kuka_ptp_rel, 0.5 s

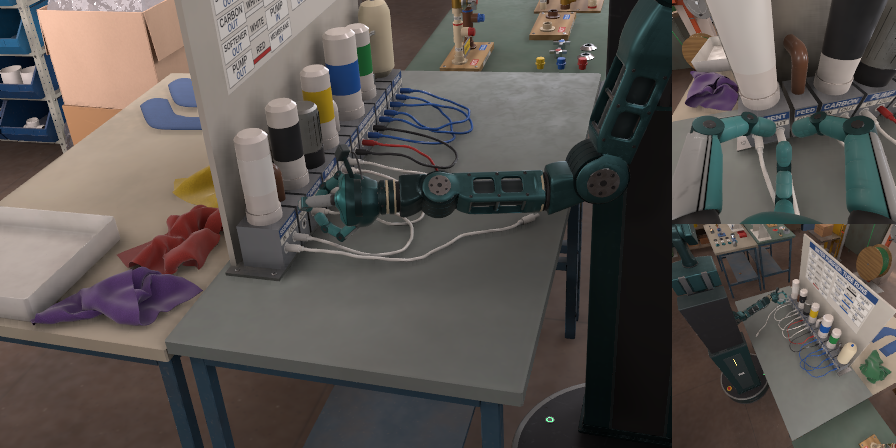R joints 71 11 83 56 -1 71, 205 -582 108, -22 -91 -34, -79 37 -49, 22, tips 0 -19 137, 17 10 136, -17 10 136. Torso joints 703. Base. Camera 1420 10 850, -79 -36 -50, -35 93 -12

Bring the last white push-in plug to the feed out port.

PTP_REL {A1 13.82, A2 -2.68, A3 10.06, A4 -6.28, A5 -35.60, A6 -17.22}
GRIP(21.9)
